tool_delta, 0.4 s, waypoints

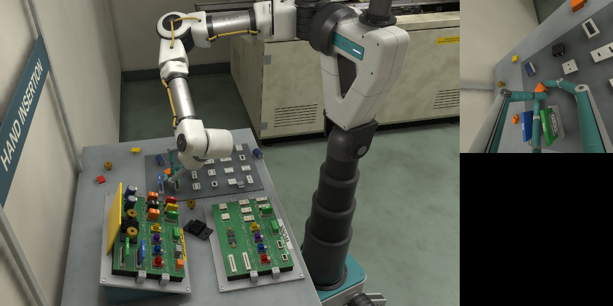R -199 860 1033, -54 69 49, 52 73 -45, 35, tips 0 19 187, 23 13 200, -23 13 200. Base. Camera 892, 0 61 79, 100 1 0

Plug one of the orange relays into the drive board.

R500504511496499501501t500500500i501500500m500500500 B500500500
